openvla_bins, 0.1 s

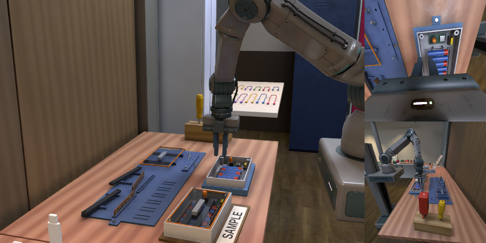R 124 100 1264, 0 97 24, 96 7 -28, 16. Base. Camera 470, 0 -97 -24

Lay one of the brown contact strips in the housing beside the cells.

114 132 116 128 128 128 37 128 128 128
